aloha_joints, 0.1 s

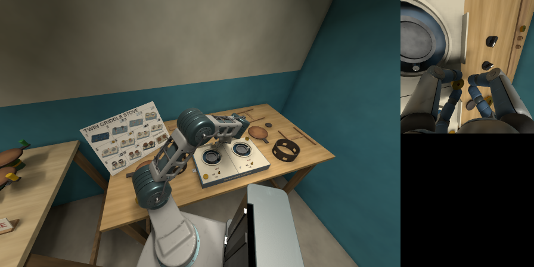R joints 43 93 37 86 -43 43 -2, -15 -556 103, 29 -40 -87, -22 -91 35, 24, tips 0 -27 157, 15 0 153, 0 16 153, -30 0 158. Torso joints 595. Base. Head -77 42. Camera -42 81 723, 17 -72 -67, -97 -22 0
[0.751, 1.615, 0.644, 1.500, -0.743, 0.758, -0.039, 0.15, 0.000, -0.027, 0.157, 0.015, 0.000, 0.153, 0.000, 0.016, 0.153, -0.030, 0.000, 0.158, 0.595, 0.000, 0.000, 0.000, -1.344, 0.739]

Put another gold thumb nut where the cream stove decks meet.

[0.748, 1.623, 0.652, 1.507, -0.738, 0.747, -0.051, 0.06, 0.000, -0.020, 0.155, 0.015, 0.000, 0.153, 0.000, 0.016, 0.153, -0.015, 0.002, 0.152, 0.595, 0.000, 0.000, 0.000, -1.344, 0.739]
